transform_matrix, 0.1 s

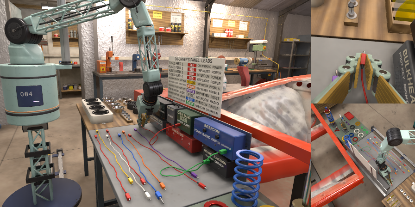R 239 626 29, -61 5 -79, 8 100 0, 11. Camera 1513 123 483, -88 42 -23, 42 91 1
matrix: -0.785 0.079 -0.614 0.239 0.063 0.997 0.048 0.626 0.616 0.000 -0.788 0.029; gripper: 0.011

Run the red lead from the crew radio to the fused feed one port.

matrix: -0.785 0.088 -0.614 0.240 0.069 0.996 0.054 0.625 0.616 0.000 -0.788 0.036; gripper: 0.000
